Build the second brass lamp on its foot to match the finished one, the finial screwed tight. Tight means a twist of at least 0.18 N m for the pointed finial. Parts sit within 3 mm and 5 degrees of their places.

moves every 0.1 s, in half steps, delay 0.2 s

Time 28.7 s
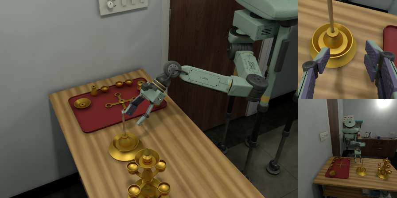C537 R482699487437567460439490579060e608683508

R538482609
R537478611502500501500
R535474612
R532470613504502502500
R524472611504502502500
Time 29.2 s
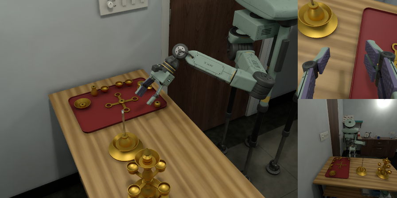C537 R493694515436567461440489579060e613679508

R520478616503502504500
R511494616503502504500
R504508620
R499522617504502502500
R495534613
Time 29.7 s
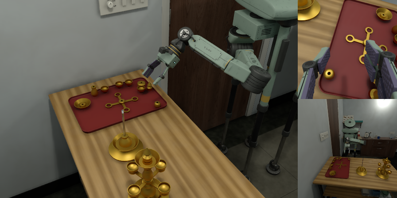C537 R499689544434565463441485579060e606672509

R492544609
R490548608
R490550599
R491550589e413484542
R489542564e439472539
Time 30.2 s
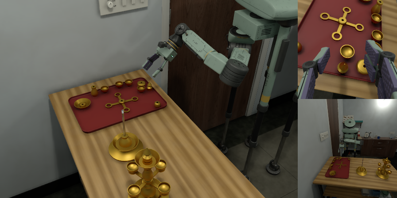C537 R498698573433565464442484580060e582668515

R491532538e466476524
R493516514
R497506505502502501500
hold
hold
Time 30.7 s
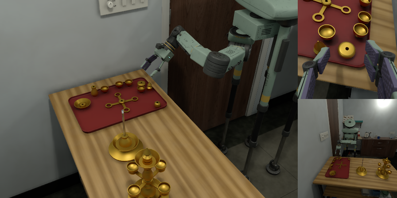C537 R496707587433565464442484580060e568663524

R492512494
R481526489
R471542482
R463550480
R467546482
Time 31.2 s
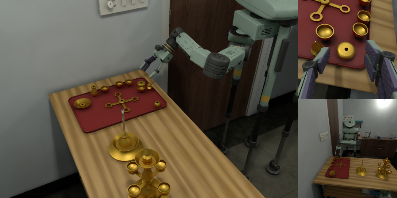C537 R494709586432565465442483580060e568665523

R473536487
R482524491
R490516493
R497506496
R498502499
